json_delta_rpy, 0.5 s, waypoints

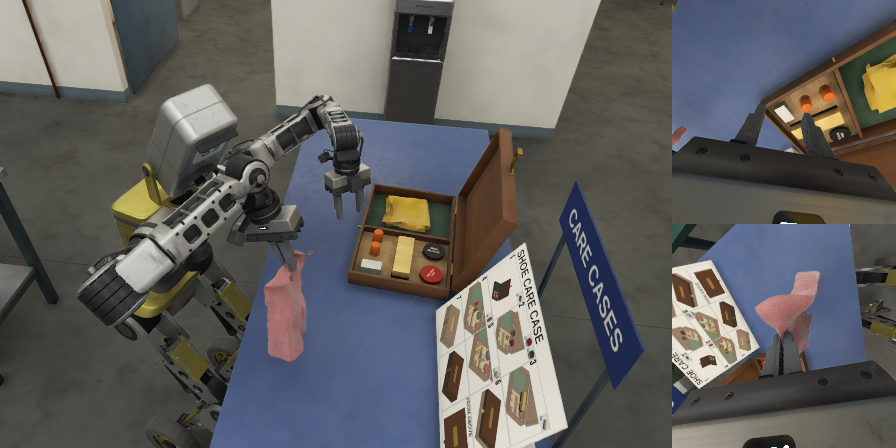R 380 -108 306, 34 5 -94, -93 -15 -34, 3. L 364 246 163, 16 -11 -98, 57 82 0, 50. Base. Camera 740 -721 1037, -29 69 -66, 91 42 3

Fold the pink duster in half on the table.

{"right": {"position": {"x": -13.4, "y": 9.0, "z": 2.7}, "rotation": {"roll": 0.4, "pitch": -2.7, "yaw": -8.9}, "grip": 0.00}, "left": {"position": {"x": -0.1, "y": -0.4, "z": -0.4}, "rotation": {"roll": 0.2, "pitch": -0.1, "yaw": -0.7}}}
